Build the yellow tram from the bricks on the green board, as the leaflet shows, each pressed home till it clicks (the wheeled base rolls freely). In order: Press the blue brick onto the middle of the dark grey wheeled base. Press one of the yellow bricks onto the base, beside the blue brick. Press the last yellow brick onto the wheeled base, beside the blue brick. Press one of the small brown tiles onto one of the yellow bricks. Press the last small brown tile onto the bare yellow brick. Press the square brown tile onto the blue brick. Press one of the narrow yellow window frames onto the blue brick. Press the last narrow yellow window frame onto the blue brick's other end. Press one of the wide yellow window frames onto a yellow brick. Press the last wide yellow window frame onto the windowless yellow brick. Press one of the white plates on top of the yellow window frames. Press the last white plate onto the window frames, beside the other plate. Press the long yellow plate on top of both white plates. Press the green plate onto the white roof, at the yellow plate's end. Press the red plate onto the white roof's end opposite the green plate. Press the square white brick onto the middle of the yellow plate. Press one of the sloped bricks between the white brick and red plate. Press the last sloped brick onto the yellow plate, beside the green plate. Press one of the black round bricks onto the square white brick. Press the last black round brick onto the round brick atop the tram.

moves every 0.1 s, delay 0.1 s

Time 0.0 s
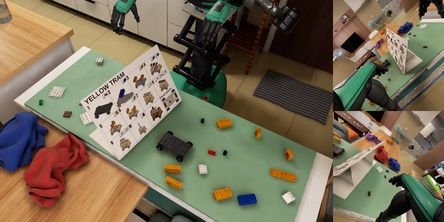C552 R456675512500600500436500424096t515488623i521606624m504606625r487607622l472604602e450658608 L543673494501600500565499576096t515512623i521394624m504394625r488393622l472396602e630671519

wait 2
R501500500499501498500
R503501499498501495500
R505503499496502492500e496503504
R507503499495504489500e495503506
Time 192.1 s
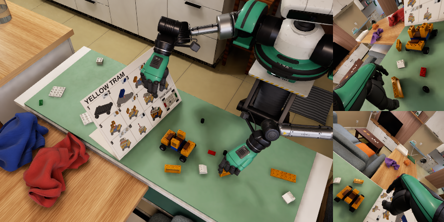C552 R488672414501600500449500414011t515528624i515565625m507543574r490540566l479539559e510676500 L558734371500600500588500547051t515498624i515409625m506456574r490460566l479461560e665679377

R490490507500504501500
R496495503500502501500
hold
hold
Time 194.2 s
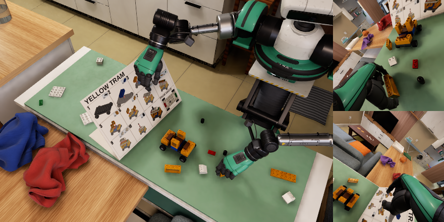C552 R485669415500600500445500416011t515528624i515565625m507543574r490540566l479539559e510675500 L558744372500600500596500529042t515493624i515414625m506456574r490460566l479461560e666683377

Lt500495500i500505500
Li500505500
Lt500496500
Lt501487499i501513499m500500498r500499498l500500498
Lt501478498i501521498m500500497r500500497l501500497
Lt502476497i502523497m500500497
Lt501475497i502525496m500500497r500500497l501499497
Lm500500497r500500497
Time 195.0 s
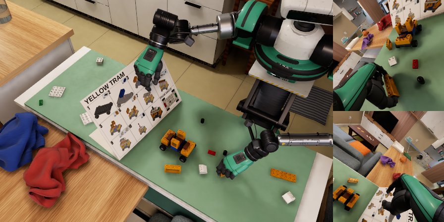C552 R485669415500600500445500416011t515528624i515565625m507543574r490540566l479539559e510675500 L558744372500600500596500529038t515490624i515417625m506456571r490460563l479461556e666683377

Lm500500497l500500498
Lm500500497r500500497l500500498
L500499500
L500497500t502475496m500500497r500499497l500499498
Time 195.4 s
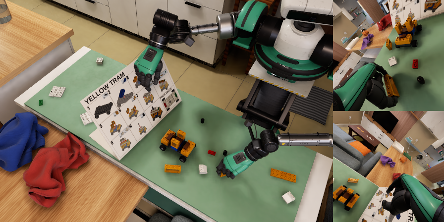C552 R485669415500600500445500416011t515528624i515565625m507543574r490540566l479539559e510675500 L558744372500600500596500529038t514490624i515417625m506456567r490460559l479460554e666683377

L500494501
L500491501m500500497r500499498l500499498
L500489500
L500489500
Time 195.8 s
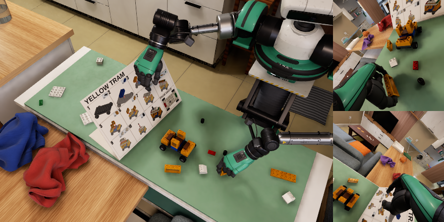C552 R485669415500600500445500416011t515528624i515565625m507543574r490540566l479539559e510675500 L558741372500600500596500529038t514490624i515417625m506456564r490459557l478459552e666682377

L500492500m500499499r499499499l500499499
hold
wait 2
Rt504502500i500503500m499500501
Rt527513498i499518501m499502517r500500505l500500501
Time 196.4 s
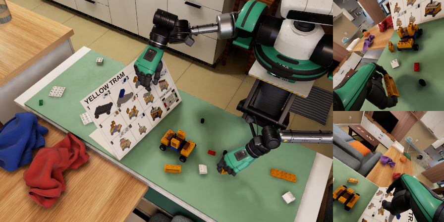C552 R485669415500600500445500416011t515528624i515565625m507543574r490540566l479539559e510675500 L558739372500600500596500529038t514490624i515417625m506455563r490458556l478458551e666681377

Rt546532485i501550492m497526544r498510535l500500514
Rt546549469i505565479m496578545r494552554l492523541
Rt522557457i510554475m495606509r493596531l483565537
Rt495549462i509532479m501583485r495590502l481578514
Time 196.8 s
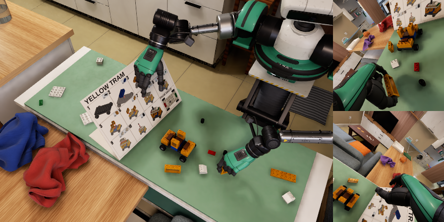C552 R485669415500600500445500416026t566565605i517621615m502590627r486565615l477546589e510675500 L558739372500600500596500529038t514490624i515417625m506455563r490458556l478458551e666681377

Rt491528477i507512489r498557478l487558490
Rt494509493i502500500m503508493l496522488
Rt499492506i495477518m500479514r500498501 L501499500
Rt494478513i491448526m499430519r502451519l502480511
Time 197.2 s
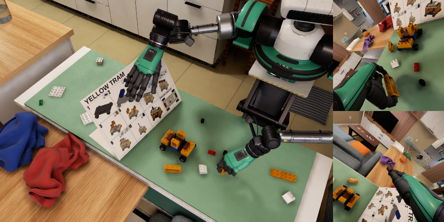C552 R485669415500600500445500416027t560601575i525637604m504650605r483642601l460616591e510675500 L558739372500600500596500529038t514490624i515417625m506455563r490458556l478458551e666681377

Rt482465512i492428520m501400487r506409500l510443508
Rt470457502i498434506m503419458r507410462l517426478
Rt471464495i501461497m503461455r504447451l514445461
Rt480475495l509479463
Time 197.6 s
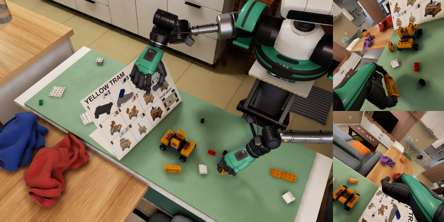C552 R486669415500600500445500416000t538563587i517558627m505547591r489544590l471547588e510675500 L558739372500600500596500529038t514490624i515417625m506455563r490458556l478458551e666681377

Rt490489497i500496499m500498493r501498490l504497485
Rt493496496m500500495r500500494l502500494
R499499505t496499497m500500496r500501495l501500496 L499494501
R497498515498499501500i500499500 L497485502500498500500e497491499
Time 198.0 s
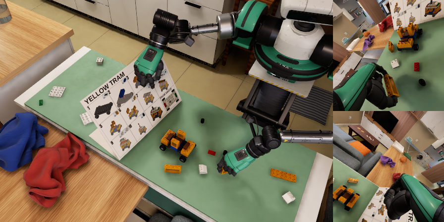C552 R485669415500600500445500416000t523545583i517549625m506544576r490540569l478538562e510675501 L558738372500600500596500529038t514490624i515417625m506455563r490458556l478458551e666681377

R493497529497499502500t499500498 L492474505500493500500e492486499
R489495541496499503500 L485464510500488500500e483483501
R487494549495499503500 L478460514500484500500e474482504
R486494553494499503500 L471460517500482500500t503476496r500499499e465481508
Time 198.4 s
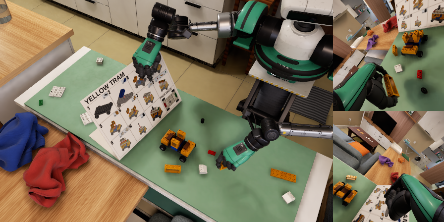C552 R482668429496600495447494416000t521544581i517548625m506544574r490541566l478539559e510675518 L553726375500600501591500541038t514490624i515417625m506455563r490458556l478458551e659674377

R486495554495499503500 L466467520500482500500e457483513
R487494552495499503500 L462476522500482500500e453486518
R488492551495499503500e541449570 L459488524500482501500e450490524
R487491553495499503500e545457556 L457500525500481501500e447496532
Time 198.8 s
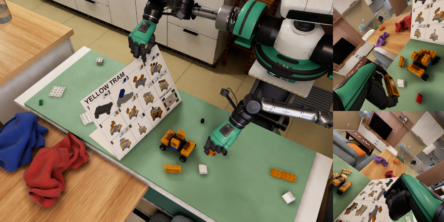C552 R475666451492599488448485416000t521544581i517548625m506544574r490541566l478539559e522660549 L538714383499600501577500564039t516490624i515417625m506455563r490457556l478458551e639668385

R487492551494500503500 L461512522500482500500e452503535
R491495541494500503500 L472526516500484500500e464510530
R499502518494499503500 L484532508500487501500e478513521
R510514486495499503500 L494527502500492501500
